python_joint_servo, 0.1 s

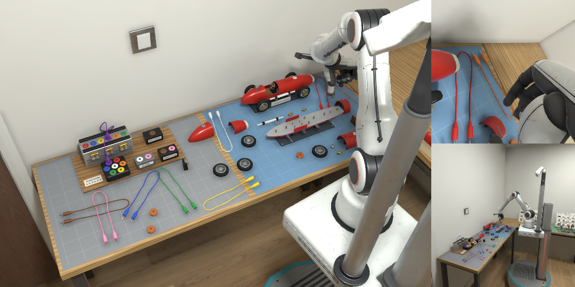R joints 29 39 97 130 -41 -86, 573 -405 85, -21 -7 -98, 38 -92 -1, 37, tips 22 26 165, 21 107 168, 9 62 105, -14 57 94, -30 55 85. Torso joints 579. Base. Camera -363 749 1269, 58 -37 -73, -54 -84 -1
arm.servo_j([0.500, 0.685, 1.701, 2.265, -0.723, -1.494])
arm.gripper.move(0.037)
arm.move_thumb(0.022, 0.026, 0.165)
arm.move_index(0.021, 0.107, 0.168)
arm.move_middle(0.009, 0.062, 0.105)
arm.move_ring(-0.014, 0.057, 0.094)
arm.move_little(-0.030, 0.055, 0.085)
torso.move(0.579)
base.move(0.000, 0.000, 0.000)

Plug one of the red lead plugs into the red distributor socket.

arm.servo_j([0.504, 0.689, 1.701, 2.249, -0.719, -1.465])
arm.move_thumb(0.021, 0.026, 0.165)
arm.move_ring(-0.014, 0.058, 0.093)
arm.move_little(-0.030, 0.056, 0.085)
